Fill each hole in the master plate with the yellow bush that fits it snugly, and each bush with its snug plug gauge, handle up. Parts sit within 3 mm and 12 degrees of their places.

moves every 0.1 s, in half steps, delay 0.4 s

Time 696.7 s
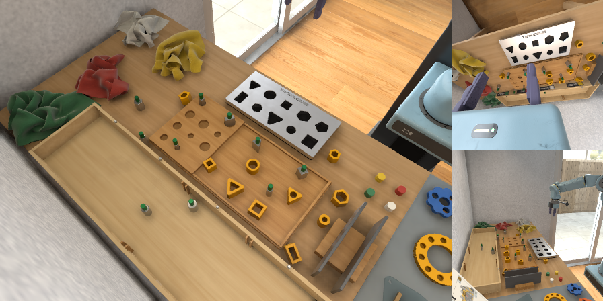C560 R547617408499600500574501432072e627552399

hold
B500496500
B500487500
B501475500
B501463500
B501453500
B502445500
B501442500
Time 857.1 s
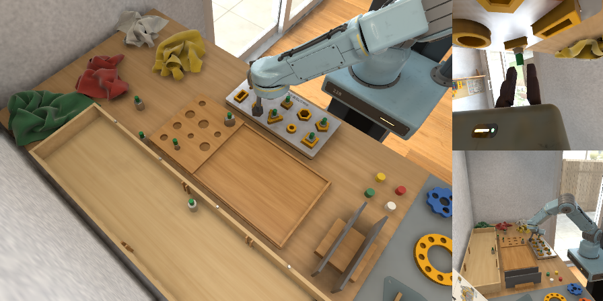C560 R510667408483571568403500476018e583581364

R393502480492460496500
R396502480491460495500
R397500479492460493500
R396500477493460495500
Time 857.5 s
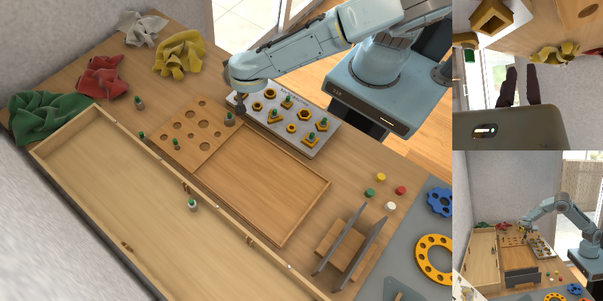C560 R491664405471574560411503454018e573581369

R396500477492460496500
R394500479491460495500
R394500479491460495500
R397500476492462496500
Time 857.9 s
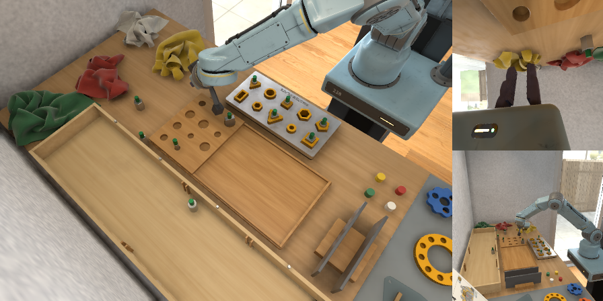C560 R467664400459579546428504430018e559583378

R404502478493466495500
R416506484495472497500
R446510489496484498500
R475514494497494500500
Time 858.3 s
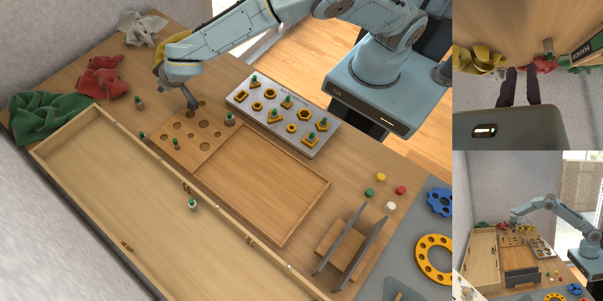C560 R444664395452583528452502412018e543589391

R492510496
R497506500
hold
hold
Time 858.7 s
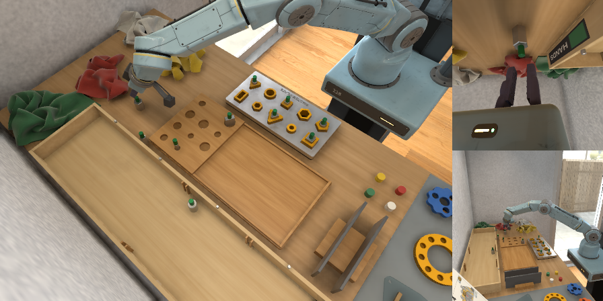C560 R427665392450585516470500405018e531602400

hold
hold
R501502502
R504506505501500502500
R505508506
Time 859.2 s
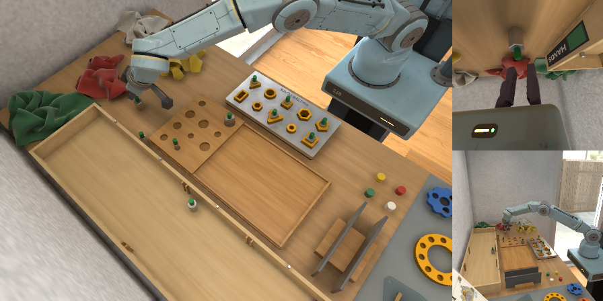C560 R426666391449585515471500404018e530604400

R505510503501500502500
R502520503501500502500
R500526500
R500524500
R500514500500500500481
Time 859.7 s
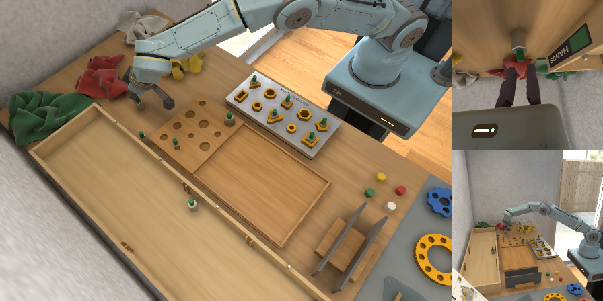C560 R427667392449584516471500404018e530603400

R501506502
hold
hold
R500498500
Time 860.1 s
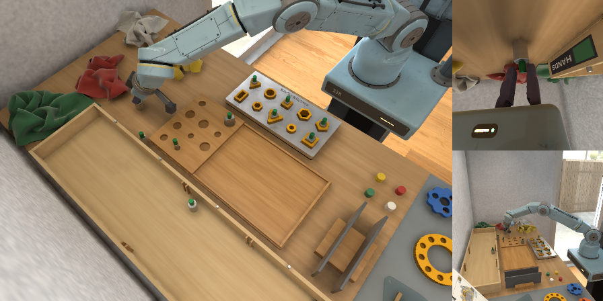C560 R427672392448584516471500404018e530604399

R500494500
R500488500
R500480500
R500476500
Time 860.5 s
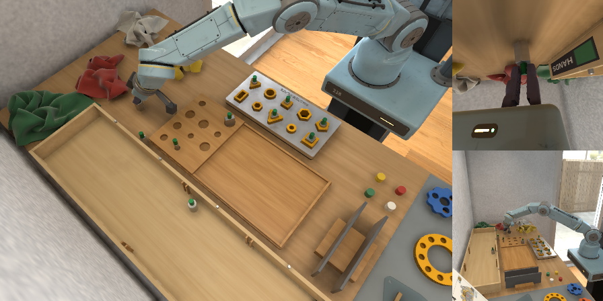C560 R427673393448584516471500404011e530604399

R500482500
hold
hold
hold
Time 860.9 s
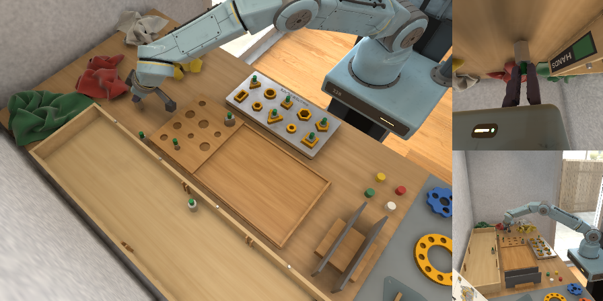C560 R427670393448584516471500404011e530603400

hold
R504484499
R512464499500502500500
R533452497500508500500
R556452494500514500500
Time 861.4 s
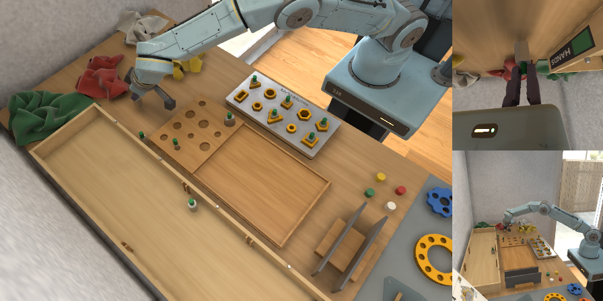C560 R427668393448584516471500404011e530602400

R579458491500518500500
R594470490500522500500
R601482490502524499500e574440468
R605490489502524499500
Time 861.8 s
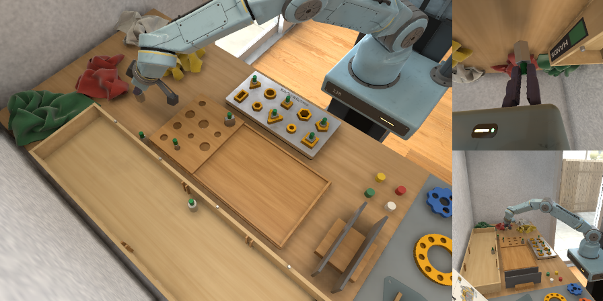C560 R432661392449584518467500406011e534597399

R605494489500524500500
R607498487500524500500
R605500489502522499500
R605500489502522499500
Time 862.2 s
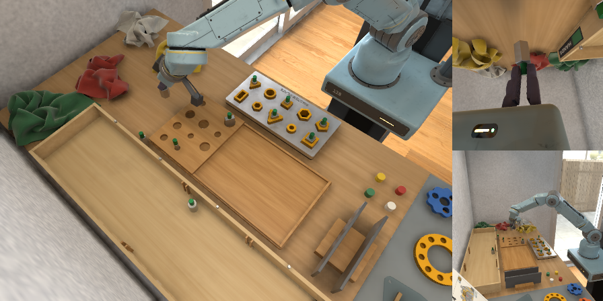C560 R453655390452584526452500412011e549582392

R605500489500524500500
R608498489500524500500
R605498489500524500500
R605500489500524500500
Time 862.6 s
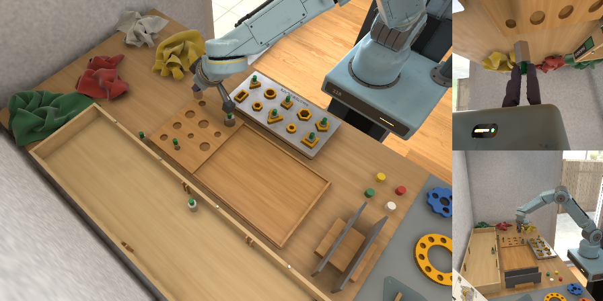C560 R476655388457584533438500421011e566573385

R605500489500524500500
R605500489500524500500
R607500487502524499500
R607500487502524499500
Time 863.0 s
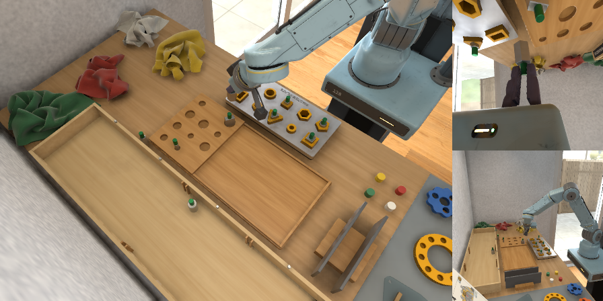C560 R499655385463584540425499434011e582567381

R605504489500524500500
R603510488499522498500
R591522490499518498500
R574532491500514500500
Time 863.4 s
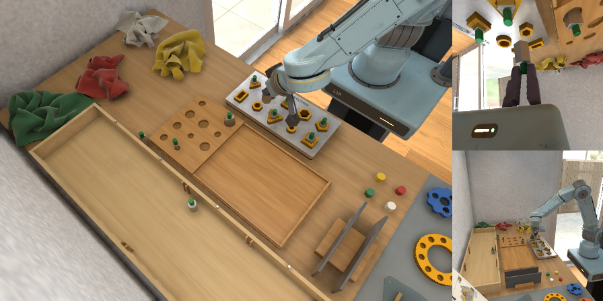C560 R522655383471584545415499448011e597563381

R543530494e510506487
R518524496e497506490
R503514500500502500500
R502506499
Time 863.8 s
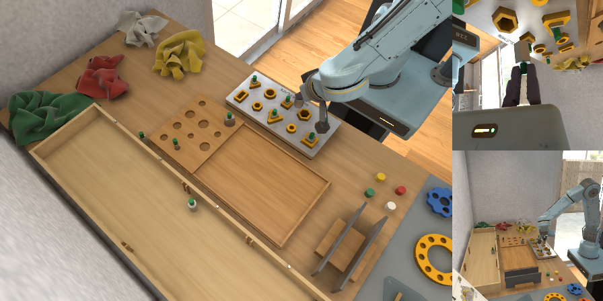C560 R543658381478585548408499461011e608560383

hold
hold
hold
R499500498
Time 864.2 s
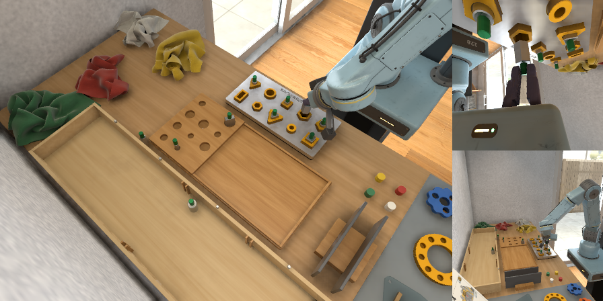C560 R547663380479585549407498463011e609561380

R499502498500500497500
R498504497
R498506497
R500508497
R500510500
R500510500
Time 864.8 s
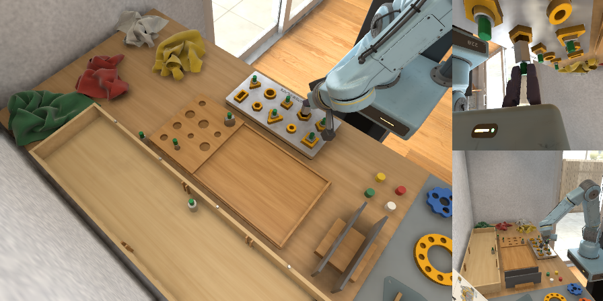C560 R547663380480585549407500463011e609562380

R500510500
R500514500
R500520500
R500520500
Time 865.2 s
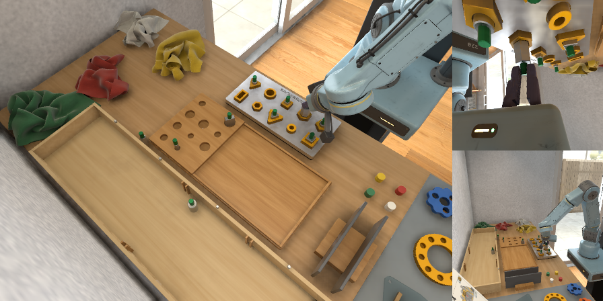C560 R547665379480585549407500463011e608563378

R501518502
R501514502
R500510500
hold
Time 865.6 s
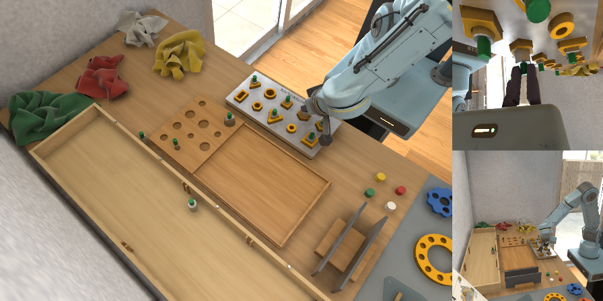C560 R547669379480585549407500463011e607565376

hold
R499504498499500498514
R496504498499500498508
hold
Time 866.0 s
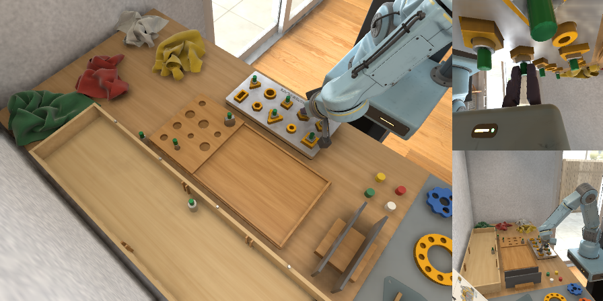C560 R547671379480585549407500463011e606566373

hold
hold
hold
hold
R500484500
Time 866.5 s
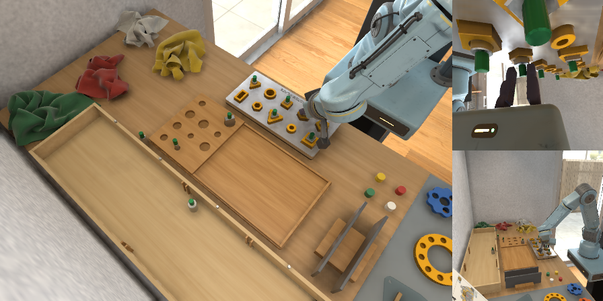C560 R546672379481585549407500463019e606567373

R496470495
R481468482500492500500
R460472465499482498500
R439484448499466496500
R424492435498452494500
R419498429497444492500
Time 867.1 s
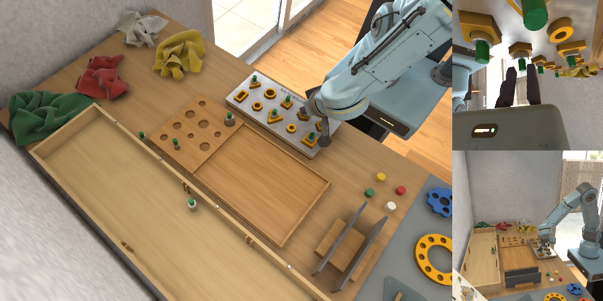C560 R546669379481585549407500463019e606565375

R419498429497442492500
R419500429497442492500
R419500426497442492500
R421498428497442492500
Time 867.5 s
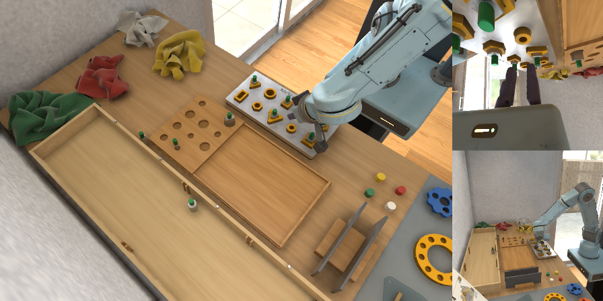C560 R534664368472586542419502442019e602566375

R422498426497442492500
R422498426495442494500
R423498428495442494500
R422498426497440492500
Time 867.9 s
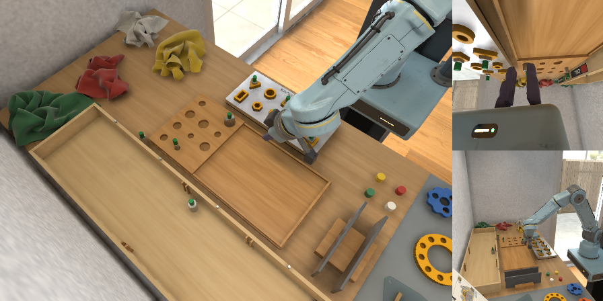C560 R516664352462589526451505413019e590570374

R422500426497442492500
R425500427495442491500
R425498427495444491500
R430500436495452494500
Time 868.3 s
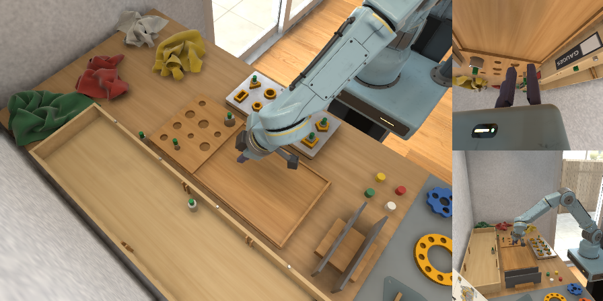C560 R499663336460591507493505400019e575575375

R441502444496462495500
R460508462496478498500
R480516480497492500500
R494510492
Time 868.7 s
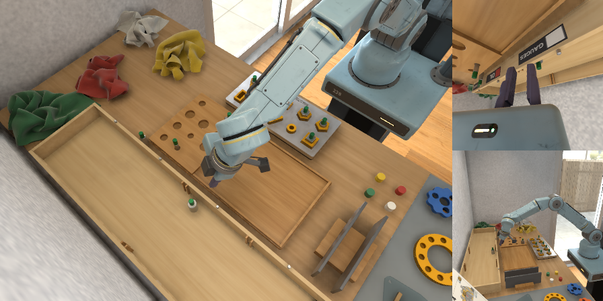C560 R482663320467594490536503407019e556587377

hold
hold
hold
hold
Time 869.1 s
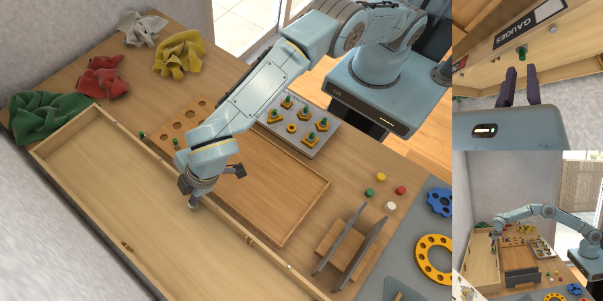C560 R473664312471594483552500415019e547600375

R501508502
R501514504500500503500
R500522503
R500526500
R500524500
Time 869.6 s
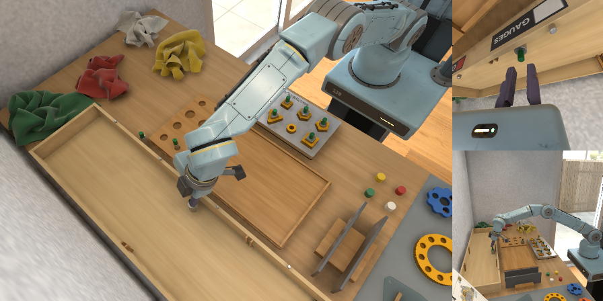C560 R473665312471594482552500415019e547601375

R501514502500500500481
R500506503
hold
R498500501
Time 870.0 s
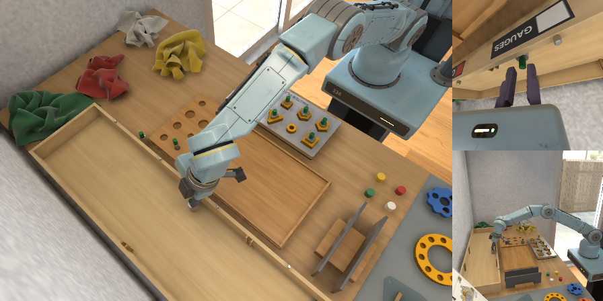C560 R473669312470594482552501415019e547601375

hold
R500496500
R500490500
R500480500
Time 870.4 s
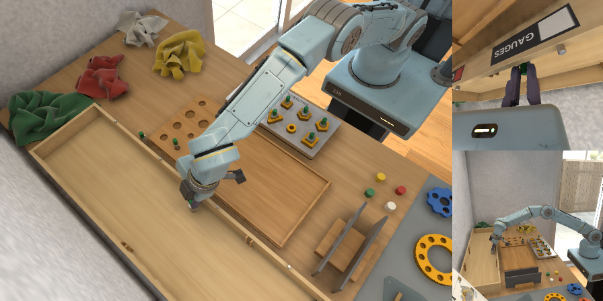C560 R473671312470594482552501415011e546602375

R500476500
R500482500
hold
hold
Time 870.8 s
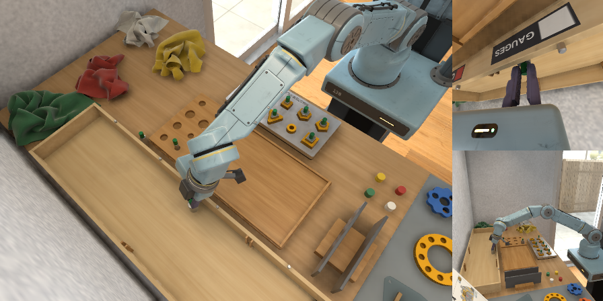C560 R473670313470594482552501415011e546601375

hold
R500480500
R501458502
R505428506
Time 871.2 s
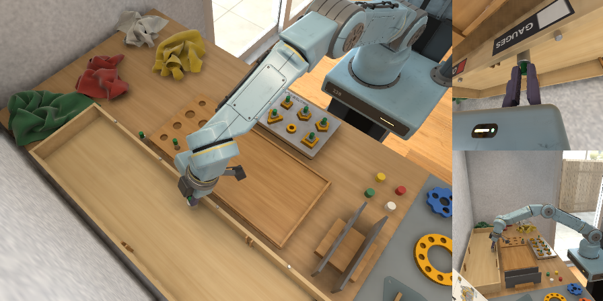C560 R473667313470594482552501415011e547600375

R508410514
R515408526500498500500
R522422538500494500500
R531446552500486500500
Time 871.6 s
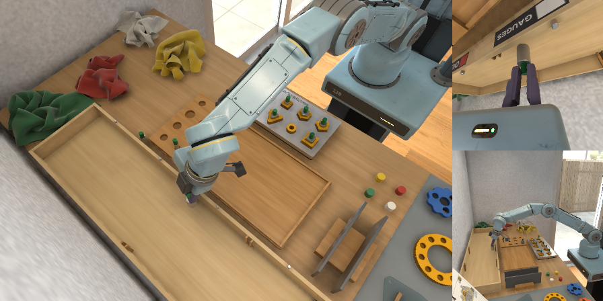C560 R473661313470594482552501415011e547599376

R539468563500476500500
R546486575500468500500
R554494585500464500500e524432593
R557498590500462497500e524440596
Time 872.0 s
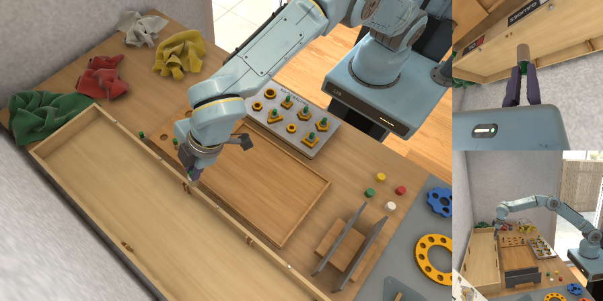C560 R477643319470593481555501417011e552587382

R557498590500460497500
R556498588500462500500
R556498591500462500500
R555498589500462497500
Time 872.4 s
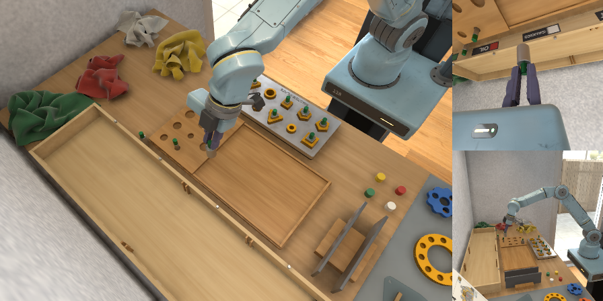C560 R488640337475593474574501433011e558571399

R555500589500462497500
R555498589499462498500
R555498589499462498500
R555498589500462500500
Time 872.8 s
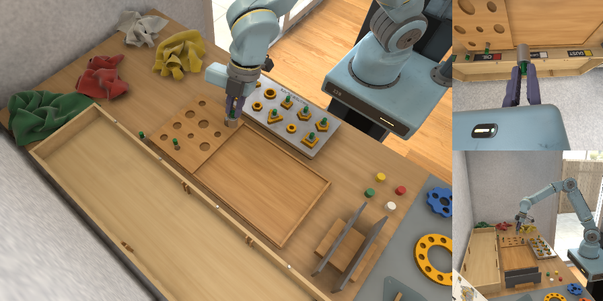C560 R500640357484594469590501457011e565560418

R555500589500462500500
R550504583500466497500
R542514574500470497500
R534540560499480498500
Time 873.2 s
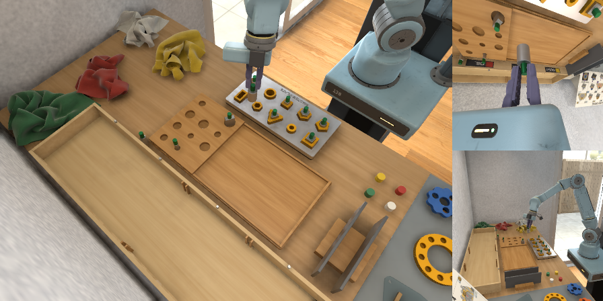C560 R513640376494594466599501484011e574554432

R526562546499492498500
R515580529
R510582515
R505562506
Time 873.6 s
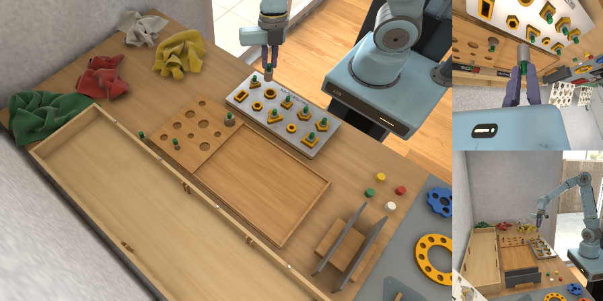C560 R523643394503594466600500509011e584551439

R502534503501500502500
R501514502
R499504498
hold
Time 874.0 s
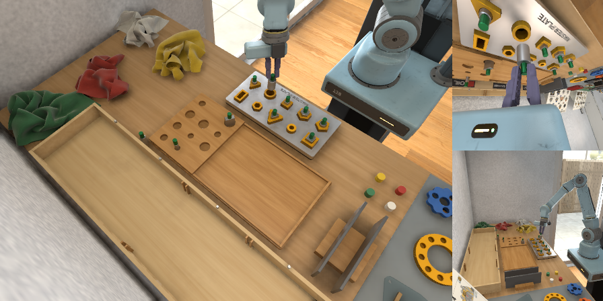C560 R527660399504594465599499511011e576554443

R500500500
hold
hold
hold
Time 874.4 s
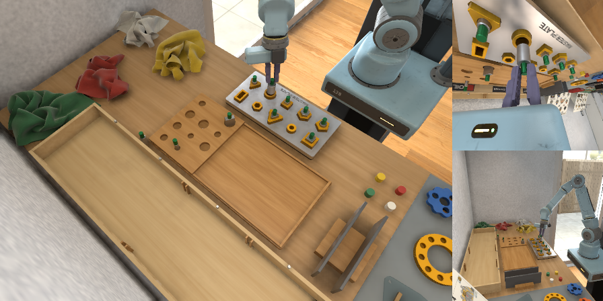C560 R527663399504594466599500511011e573555444

R500500503
R498502504
R499504506498500501500
R501504504
R501506502
R500508500
R500508500
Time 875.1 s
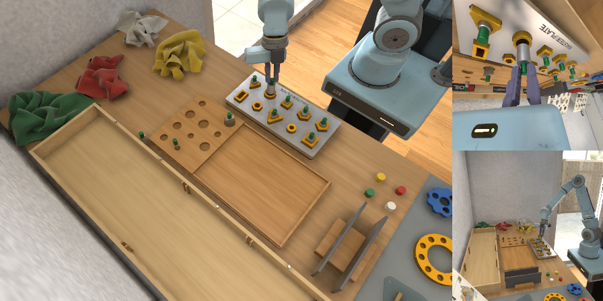C560 R526663400504594466599500511011e573556444

R500510500
R500516500
R500520500
R500520500
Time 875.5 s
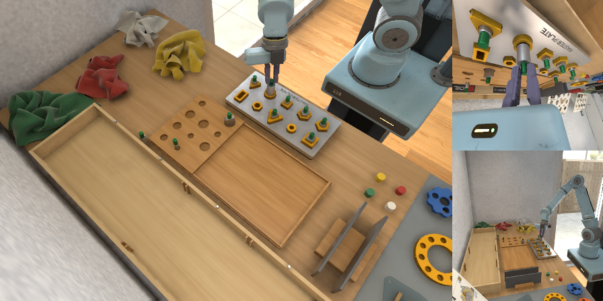C560 R526665400503594465599501511011e572556445

R500518500
R501514502
R500508500
R500504500
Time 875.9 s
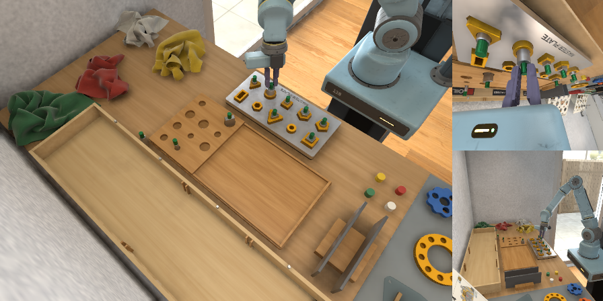C560 R527669400503594465599500511011e569558445

hold
hold
R501502502500500500514
R503502500500500500508
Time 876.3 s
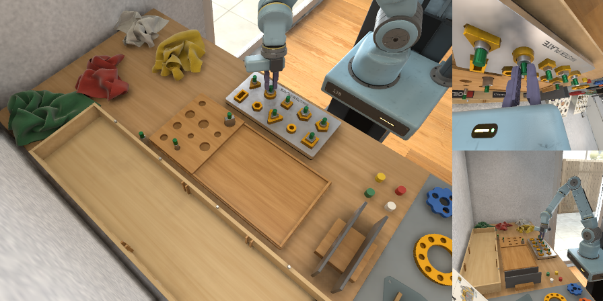C560 R527671400503594465599501511011e566559446

hold
R503502500
hold
hold
hold
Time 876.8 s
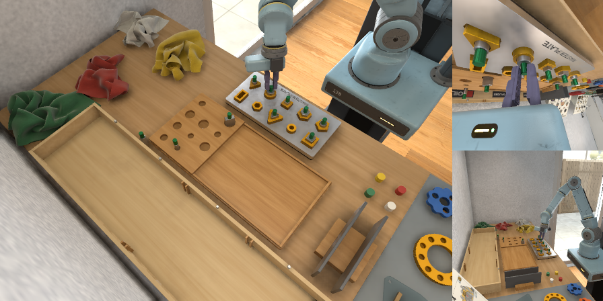C560 R527671400503594465599501511011e566559446

hold
R499486498
R495472497503502500500
R478468482507512499500
R457472465512524496500
R447482455516532495500e483506450
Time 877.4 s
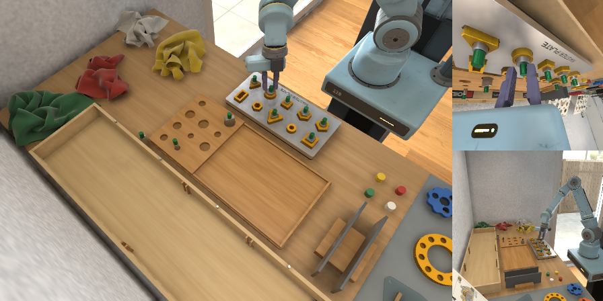C560 R527672400503594465599501511019e566559446

R443490453519538495500e471514454
R435494449523544494500e461522447
R431494445525548493500e458528434
R432496442525548493500
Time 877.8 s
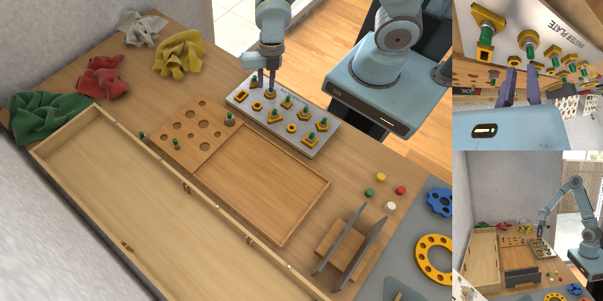C560 R522665396501595470600499501019e569557439

R433500443523546494500
R446504453519536495500
R467510470512520499500
R485512487
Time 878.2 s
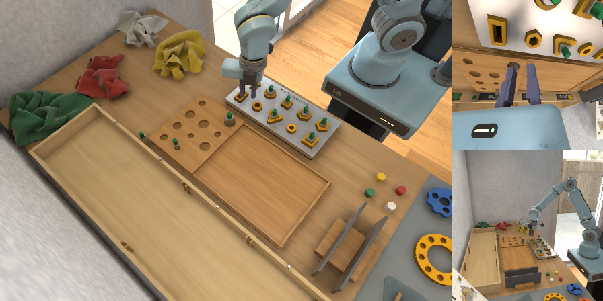C560 R508663385499599486595497469019e561561428

R495506497500502500500
hold
hold
hold
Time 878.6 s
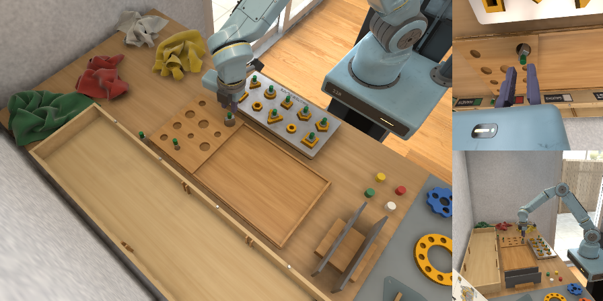C560 R497664375500600500583500445019e554569413

hold
R502508503500498503500
R505516503
R504524502
R501530502
